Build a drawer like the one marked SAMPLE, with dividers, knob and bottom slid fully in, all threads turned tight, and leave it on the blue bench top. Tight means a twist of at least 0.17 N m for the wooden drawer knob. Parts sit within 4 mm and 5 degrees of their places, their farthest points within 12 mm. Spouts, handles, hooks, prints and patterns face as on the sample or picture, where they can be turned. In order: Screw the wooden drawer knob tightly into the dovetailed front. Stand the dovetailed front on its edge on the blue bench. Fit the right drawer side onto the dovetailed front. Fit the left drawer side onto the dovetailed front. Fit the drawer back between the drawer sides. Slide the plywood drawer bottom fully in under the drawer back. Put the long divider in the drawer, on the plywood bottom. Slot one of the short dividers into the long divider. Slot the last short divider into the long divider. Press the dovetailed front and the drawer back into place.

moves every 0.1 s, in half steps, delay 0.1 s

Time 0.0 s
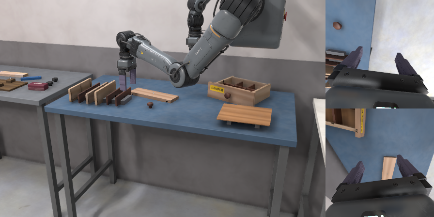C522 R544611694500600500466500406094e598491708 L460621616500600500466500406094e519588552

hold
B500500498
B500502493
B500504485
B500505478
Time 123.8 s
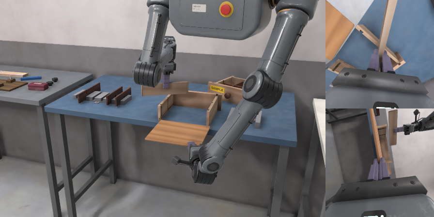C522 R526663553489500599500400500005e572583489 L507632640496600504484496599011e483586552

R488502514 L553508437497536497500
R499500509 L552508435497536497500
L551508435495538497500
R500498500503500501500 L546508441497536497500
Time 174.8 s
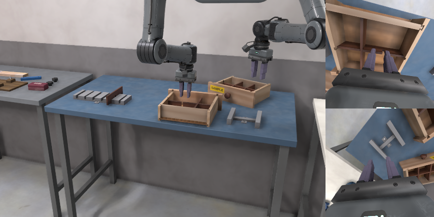C522 R608610610500600501438499578036e632548524 L523641640497600502406497533027e490568560

L409500557501500504500
L410502554
L409502550501500502500
L407500551
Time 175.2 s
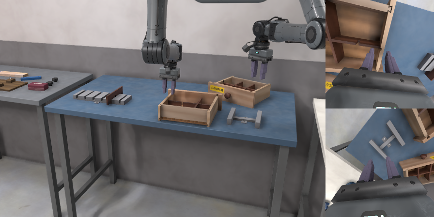C522 R608610610500600501438500578036e632548524 L503641652496600502406495533033e495569565

L407502551501500502500
L408502548
L406502547
L405504545
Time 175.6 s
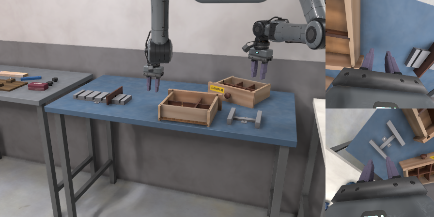C522 R608610610500600501438499578036e632548524 L482642663495600502406495533033e497570576

L407504545500500500500
L407504543
L404504541499500498500
L403506540
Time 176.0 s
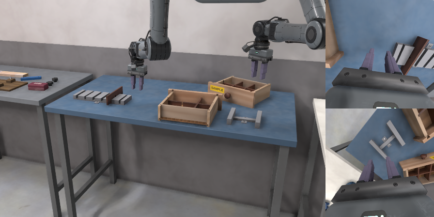C522 R608610610500600501438499578036e632548524 L461643673496600502406495533033e493570591

L403506540499500498500
L409508536499500496500
L414510534
L429516527499500498500
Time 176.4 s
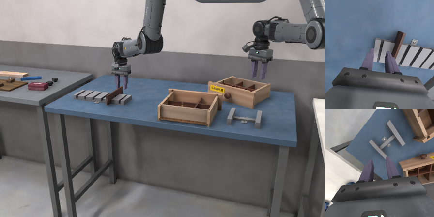C522 R608610610500600501438499578036e632548524 L440645682499600501406498533033e482565607

L449520517499500498500
L471520509
L489518504500502500500
L498512501
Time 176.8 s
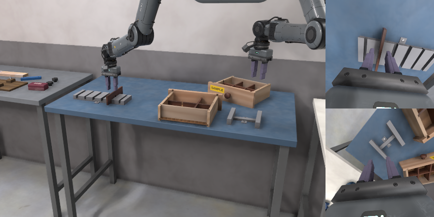C522 R608610610500600501438499578036e632548524 L430649685500600500406500534033e475560615

L500504500
hold
hold
L500508500
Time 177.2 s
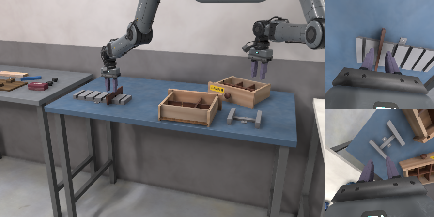C522 R608610610500600501438500578036e632548524 L430650686500600500406500534033e475560615

L502516499
L500526500
L500534500
L500528500
